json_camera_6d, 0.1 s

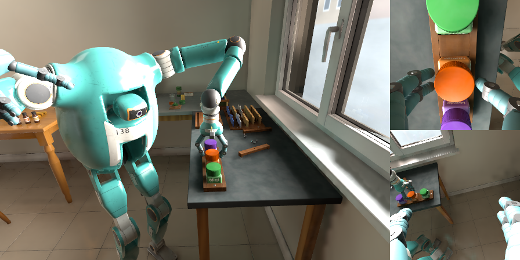R -308 -67 417, 80 56 22, -14 53 -84, 126, tips 0 -75 146, 12 74 147, -12 74 147. L 70 97 863, 5 91 41, -99 1 10, 61, tips 0 40 145, 12 -39 147, -12 -38 147. Base. Camera 523, -5 -91 -41
{"right": {"position": [-0.308, -0.067, 0.417], "rotation": [0.583, -0.640, -0.500, -0.140, 0.527, -0.838], "gripper": 0.126, "thumb": [0.000, -0.075, 0.146], "index": [0.012, 0.074, 0.147], "middle": [-0.012, 0.074, 0.147]}, "left": {"position": [0.070, 0.097, 0.863], "rotation": [-0.085, 0.416, -0.905, -0.995, 0.013, 0.100], "gripper": 0.061, "thumb": [0.000, 0.040, 0.145], "index": [0.012, -0.039, 0.147], "middle": [-0.012, -0.038, 0.147]}, "base": [0.000, 0.000, 0.000]}

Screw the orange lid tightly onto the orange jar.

{"right": {"position": [-0.308, -0.067, 0.417], "rotation": [0.583, -0.641, -0.500, -0.140, 0.527, -0.838], "gripper": 0.126, "thumb": [0.000, -0.075, 0.146], "index": [0.012, 0.074, 0.147], "middle": [-0.012, 0.074, 0.147]}, "left": {"position": [0.071, 0.097, 0.862], "rotation": [0.351, 0.368, -0.861, -0.935, 0.188, -0.301], "gripper": 0.062, "thumb": [0.000, 0.040, 0.145], "index": [0.012, -0.039, 0.147], "middle": [-0.012, -0.039, 0.147]}, "base": [0.000, 0.000, 0.000]}
